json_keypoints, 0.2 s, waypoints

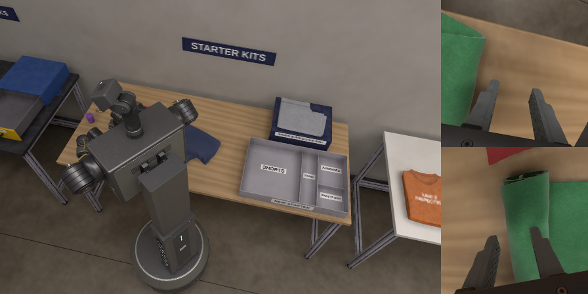R 568 -99 74, 19 14 -97, -78 -57 -24, 37. L 532 81 74, 23 17 -96, 77 57 29, 37. Base. Camera -715 313 1681, 40 -42 -81, -68 -73 5
{"right": {"points": [545.2, -115.7, 190.2, 590.7, -82.8, 80.4, 546.1, -115.4, 66.9]}, "left": {"points": [504.9, 60.1, 188.6, 554.3, 97.0, 81.8, 510.5, 64.9, 65.5]}, "base": [0.0, 0.0, 0.000]}

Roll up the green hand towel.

{"right": {"points": [561.5, -104.2, 186.9, 595.6, -78.9, 71.1, 550.0, -112.3, 64.3]}, "left": {"points": [529.2, 76.2, 187.6, 565.1, 103.6, 72.9, 519.7, 70.5, 64.8]}}
